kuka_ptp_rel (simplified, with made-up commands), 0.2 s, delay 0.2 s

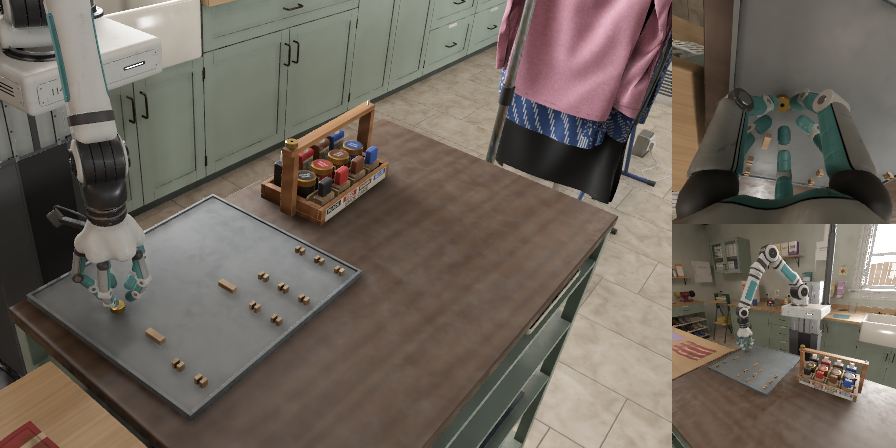R joints 26 40 113 0 27 -79, 488 -208 936, 0 0 -100, 60 80 0, 33, tips 0 -24 147, 23 -7 147, 14 20 146, -14 20 147, -23 -7 147. Torso joints 822. Base. Camera 1215 -725 1683, -43 70 -57, 82 57 9

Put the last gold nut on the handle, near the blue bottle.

PTP_REL {A1 0.06, A2 0.20, A3 0.02, A4 -0.01, A5 -0.23, A6 -0.05}
GRIP(33.0)
